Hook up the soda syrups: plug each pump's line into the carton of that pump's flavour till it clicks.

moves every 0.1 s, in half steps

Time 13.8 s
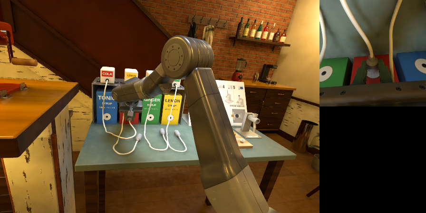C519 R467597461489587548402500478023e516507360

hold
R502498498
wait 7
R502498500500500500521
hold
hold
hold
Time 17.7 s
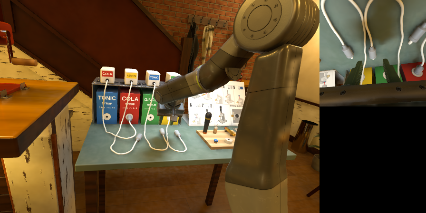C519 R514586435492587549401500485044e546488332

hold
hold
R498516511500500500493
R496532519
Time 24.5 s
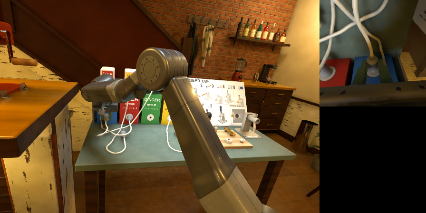C519 R439595453490587548402500479023e501515359

R497498517
R496498519
R497498517
R502498500500500500500
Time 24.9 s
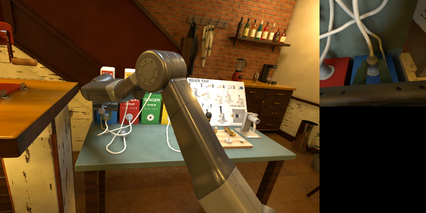C519 R438596454490588547402500479023e501517360

R502498500502500502500
hold
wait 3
R502498500
R504496497
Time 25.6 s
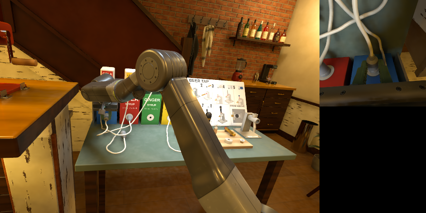C519 R438596454490587548402500479023e501516359

hold
hold
R504496497502500500521
hold
hold
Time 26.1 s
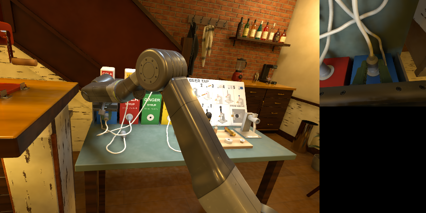C519 R439596454490587548402500479023e501516359

hold
hold
hold
hold
hold
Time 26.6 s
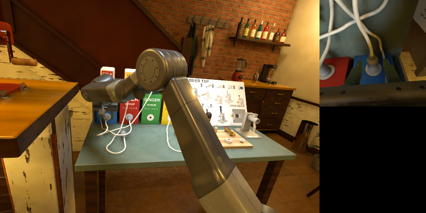C519 R439595454490587548402500479044e501516359

R505478487
R509456472
R520438455
R533438442
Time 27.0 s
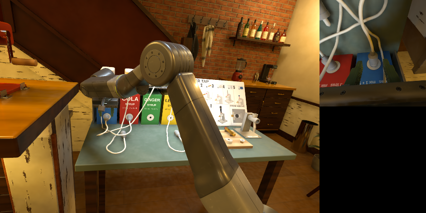C519 R440589450490587548402500479044e505510354

R551452431
R567474427
R584490438
R593496453
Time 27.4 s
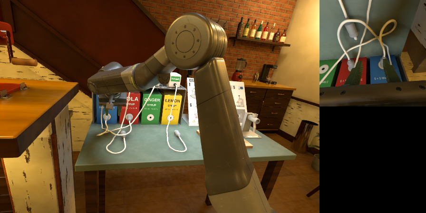C519 R452581435490587549402500479044e519498342

R600500472
R606504487
R606506499
R605506505
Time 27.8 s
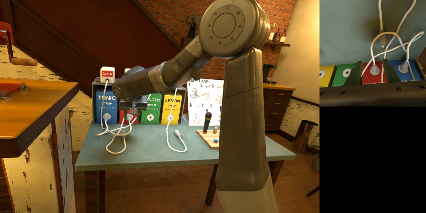C519 R477582430490587549402500479044e533491335

R606506507500498500500
R604506508
R603508506
R605508505
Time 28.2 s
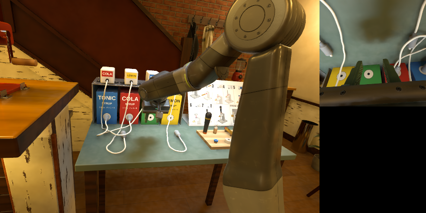C519 R500584432489587548403500478044e543488332

R606508507500500500500
R604508508
R599508507
R593506506
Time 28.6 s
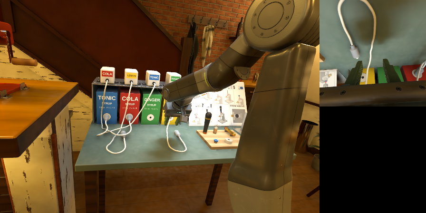C519 R523586433488587548403499477044e550487329

R573504506
R549504502
R525502501
hold
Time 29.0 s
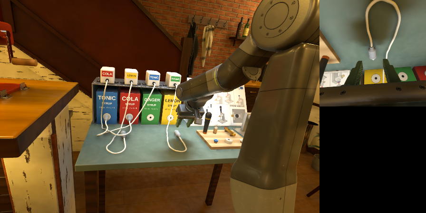C519 R535586434488587548403499477044e553487328

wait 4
R500500498
hold
R500500498
hold
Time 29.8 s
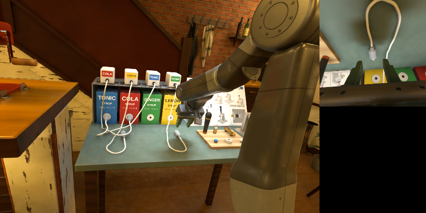C519 R535587434489587548403500478044e553487329

hold
R498516509500498500500
R496532519
R495542525
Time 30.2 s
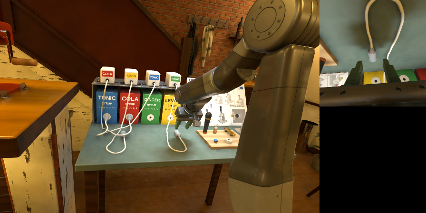C519 R534590436488587548403500477044e552487333

R493544526
R493546526502498500500
R495544525
R496538521
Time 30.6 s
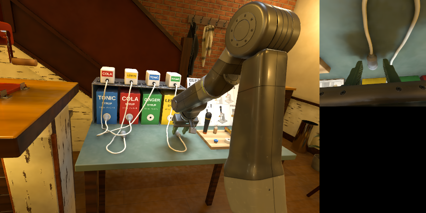C519 R533602443488587548403500476044e548491344

R495528517
R498514509
hold
R500500498
R500500498500500500460
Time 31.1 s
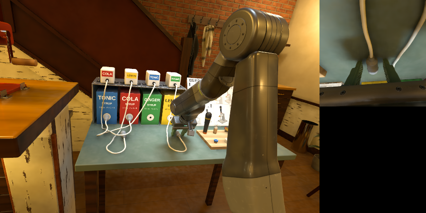C519 R532605445488587549403500476044e546492348

R500498498500500500460
R500498498500500500460
hold
hold
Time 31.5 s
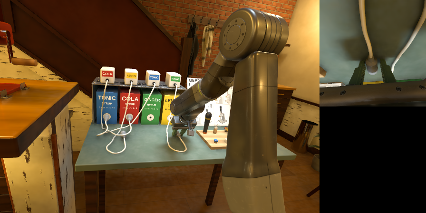C519 R532605445488587548403500476023e546492348

R502498498500500500477
hold
hold
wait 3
R500474500
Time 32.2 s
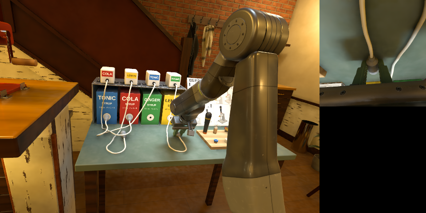C519 R532605445488587548403500476023e546492348

R498448498
R484428493
R465424491500502500500
R438450484
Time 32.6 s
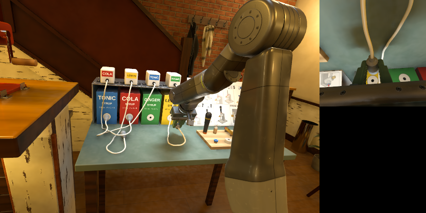C519 R528591444489587548403500477023e548489340

R412484479500504500500
R400504479
R403512485500504502500
R423522513
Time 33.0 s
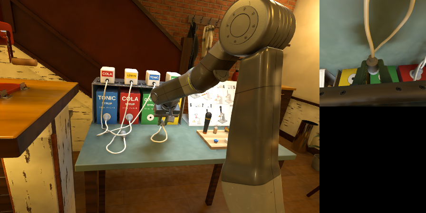C519 R508590440490587549402500480023e542490339

R444528546
R466528564
R481522567
R489510557
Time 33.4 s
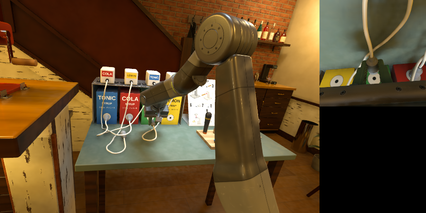C519 R499596453490587548402500480023e533497352

R494500542
R498496521
hold
hold
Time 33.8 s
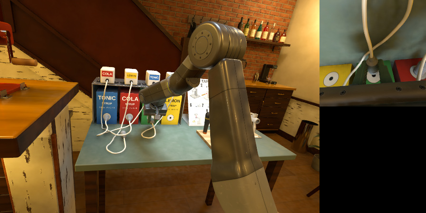C519 R498597459490587549402500480023e531499356

hold
R500498500
R500498500500502500500
R500498502
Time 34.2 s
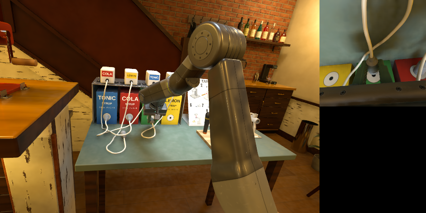C519 R497597459490587549402500481023e531499356

R501498504
R502498508
R500498510
R500500510
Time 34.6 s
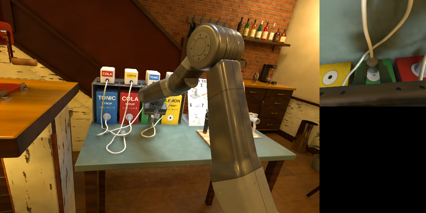C519 R497596461490587549402500481023e531500357

R500500508
R500498508
R498498509
R498498511
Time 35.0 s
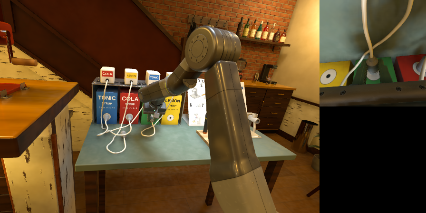C519 R497597463491587549402500481023e530501359

R498498511500500500500
R498498511
R498498513
R498498513
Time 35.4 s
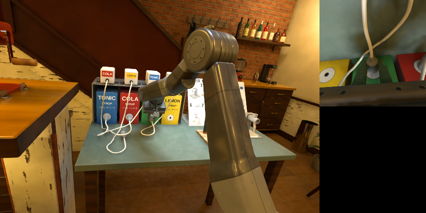C519 R496597465491587548402500481023e530502361

R496498513
R497498517
R496498519
R496498521
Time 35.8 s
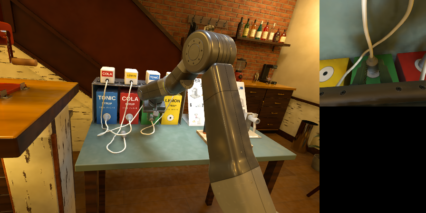C519 R496597467491588548402500481023e529503362

R500500500500500500500
hold
R500500500502500502500
hold
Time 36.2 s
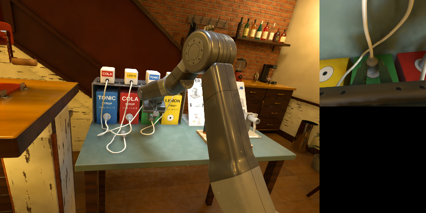C519 R496597467491587548402500481023e529503362

hold
hold
R500498500
R502498498
hold
R501498496
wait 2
R501498496500500500521
hold
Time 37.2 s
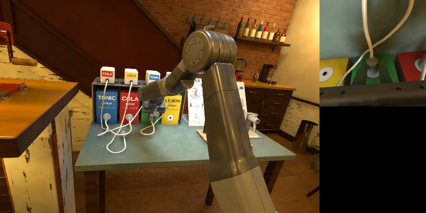C519 R496597467490587549402500481023e529502361

hold
hold
hold
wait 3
R504480489
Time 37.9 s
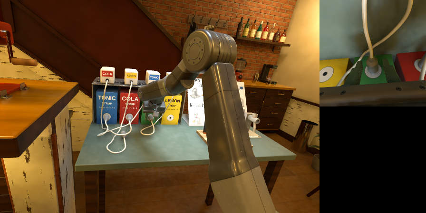C519 R496597466490587548402500481044e529502361

R505462476
R504446458
R501444445500502500500
R492460428500504500500
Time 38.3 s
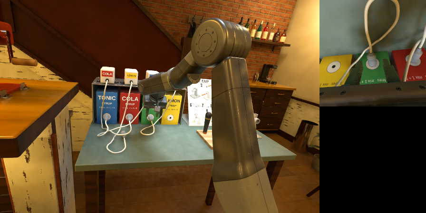C519 R497586458491587549402500481044e533497352

R483484414500504500500
R476498409500504500500
R476504409500504500500
R476506409500504500500
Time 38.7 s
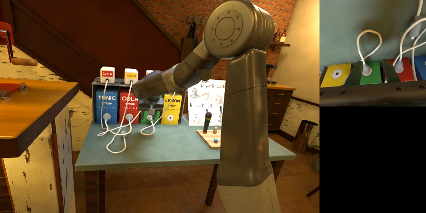C519 R492585439492587549401500484044e536491339

R478504409500504500500
R479504414500504500500
R480504422500504500500
R484504440
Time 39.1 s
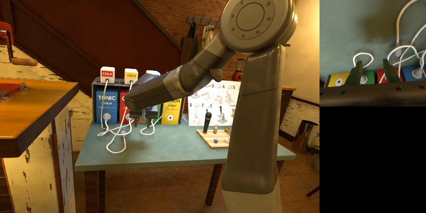C519 R487586420494586550401501488044e539489329

R490502461
R496502480
hold
hold
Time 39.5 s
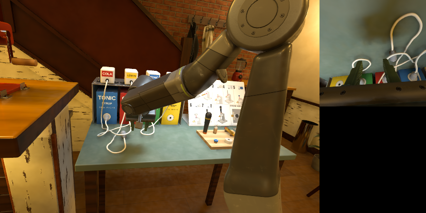C519 R485586414494586550401500488044e540488327

hold
R484510499500494500500
R465524497500486502500
R451536498500480502500
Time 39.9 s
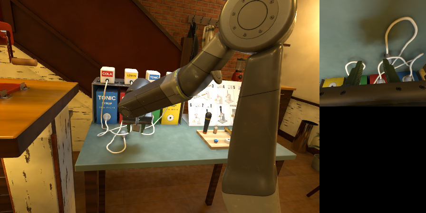C519 R480590414490586549402500481044e537489328

R447542498500478500500
R454546503500482500500
R465546511500488502500
R479540518500494502500
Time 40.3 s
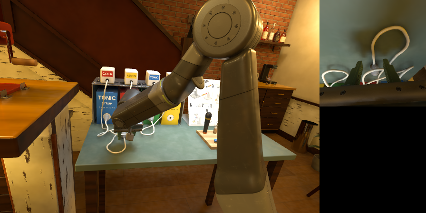C519 R471599415485586548405500470044e528492334

R490532522
R493518528
R492508532
R492502532
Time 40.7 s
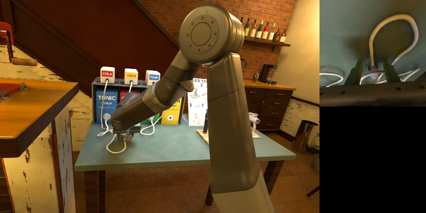C519 R468605423484586548405500469044e523495340

R492498530
R492496530
R493498526
R495500515
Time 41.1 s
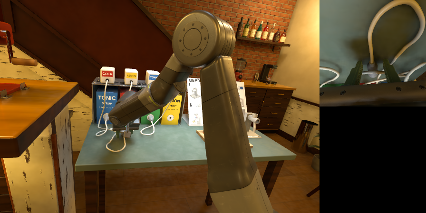C519 R466604428484586548405500469044e521498344

hold
hold
R502498500
R502498502
R500498508
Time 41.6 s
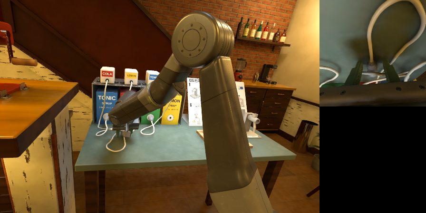C519 R466604429484586548405500469044e520498344

R499498515500502500500
R500500518
R499498516500502500500
R500498510
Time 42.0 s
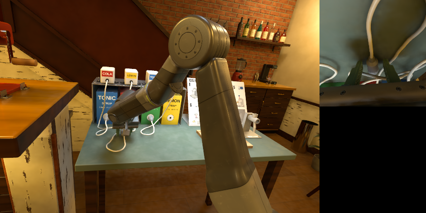C519 R465605432485587548404500471044e519499346

R501498504500500500500
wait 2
R502498500500500500460
R502498500500500500460
R502498500500498500460
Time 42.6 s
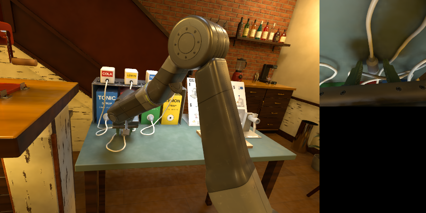C519 R465605433486587547404500471037e519499346

R502498500502498500463
hold
R500498500500500500500
hold
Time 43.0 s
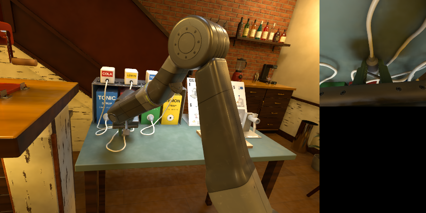C519 R465605433486587548404500471023e519499346

R502498500
hold
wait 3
R508498478
R517496454
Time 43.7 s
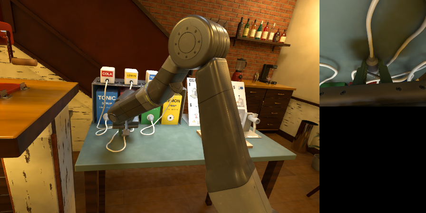C519 R466605432486587548404500471023e520499345

R530492435
R545492430
R569484445
R588476470500502500500
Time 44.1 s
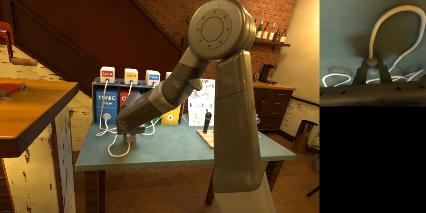C519 R473603419485587548404500470023e529492336

R595464495498506500500
R591452515498508500500
R585450528500508500500
R585454536500508498500
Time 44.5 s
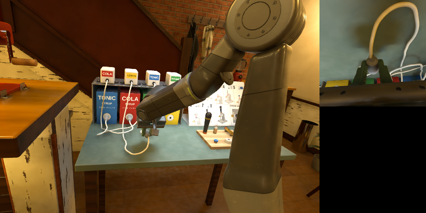C519 R493594419487587548403499475023e542488329

R585466546500506498500
R584482555500504500500
R584496561
R584504563
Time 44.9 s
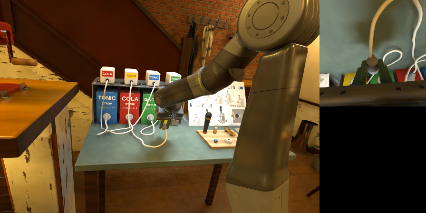C519 R514589431488587548402499478023e547488331

R578508564
R569512568
R545520573
R519526576
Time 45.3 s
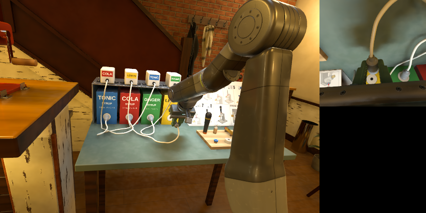C519 R529592447488587548402499478023e547490342

R499524576
R489518569
R487510556
R490502541
